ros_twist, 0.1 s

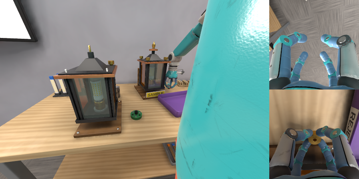R 253 -765 809, 1 0 -100, 1 100 0, 18, tips 0 -13 122, 14 0 122, 0 19 123, -16 0 122. L 272 329 1094, 0 2 -100, -94 34 1, 41, tips 0 27 124, 27 0 123, 0 -28 123, -27 0 123. Base. Head -57 24. Camera 127 -77 1073, 50 -76 -41, -84 -55 0

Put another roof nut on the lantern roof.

right_twist: {linear: {x: 0.006, y: 0.000, z: 0.026}, angular: {x: 0.00, y: 0.00, z: 0.00}}
right_gripper: {position: 0.003}
right_thumb: {thumb_x: 0.000, thumb_y: 0.010, thumb_z: 0.000}
right_index: {index_x: 0.000, index_y: 0.000, index_z: 0.000}
right_middle: {middle_x: 0.000, middle_y: -0.010, middle_z: -0.010}
right_ring: {ring_x: 0.020, ring_y: 0.010, ring_z: -0.020}
left_twist: {linear: {x: 0.000, y: 0.000, z: 0.000}, angular: {x: 0.00, y: 0.00, z: 0.00}}
left_gripper: {position: 0.041}
left_thumb: {thumb_x: 0.000, thumb_y: 0.000, thumb_z: 0.000}
left_index: {index_x: 0.000, index_y: 0.000, index_z: 0.000}
left_middle: {middle_x: 0.000, middle_y: 0.000, middle_z: 0.000}
left_ring: {ring_x: 0.000, ring_y: 0.000, ring_z: 0.000}
cmd_vel: {linear: {x: 0.000, y: 0.000}, angular: {z: 0.00}}
head: {pan: 0.00, tilt: 0.00}
